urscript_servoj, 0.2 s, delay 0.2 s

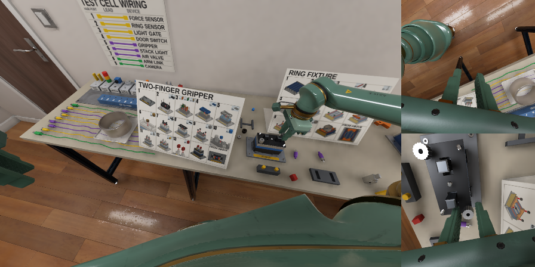R joints 58 84 -68 112 -128 93 -70, 367 -443 99, 0 -1 -100, 94 -33 0, 25. L joints 92 73 -62 137 160 -137 52, 304 295 296, 0 0 -100, 91 40 0, 25. Torso joints 374. Base. Camera 126 -19 552, 59 -15 -80, -25 -97 0
servoj([1.0060, 1.4651, -1.1835, 1.9585, -2.2266, 1.6177, -1.2133]) # right
rq_move(197) # right
servoj([1.6064, 1.2764, -1.0855, 2.3888, 2.7892, -2.3924, 0.9065]) # left
rq_move(198) # left
set_torso([0.374])
set_base([0.000, 0.000, 0.0000])

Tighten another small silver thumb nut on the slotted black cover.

servoj([1.0140, 1.4696, -1.1938, 1.9630, -2.2225, 1.6079, -1.9105]) # right
rq_move(180) # right
set_base([0.000, 0.000, -0.0001])
